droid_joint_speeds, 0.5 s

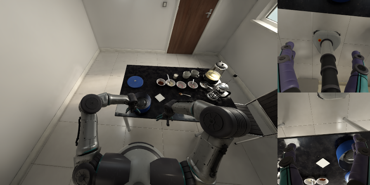R joints 149 11 17 121 -32 -36 -54, 291 -146 263, 0 0 -100, 0 100 0, 83, tips 0 -50 96, 8 49 97, -8 49 97. L joints 115 17 51 96 114 59 -26, 347 71 219, 0 0 -100, 0 -100 0, 83, tips 0 50 96, 8 -49 97, -8 -49 97. Torso joints 390. Camera 54 6 861, 60 5 -80, 8 -100 0

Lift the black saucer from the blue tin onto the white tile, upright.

[-0.03, -0.01, -0.01, 0.00, -0.01, 0.04, 0.01, 0.00, 0.000, 0.000, 0.000, 0.000, 0.000, 0.000, 0.000, 0.000, 0.000, -0.03, -0.01, -0.02, -0.02, -0.01, -0.03, 0.00, 0.00, 0.000, 0.000, 0.000, 0.000, 0.000, 0.000, 0.000, 0.000, 0.000, -0.091]
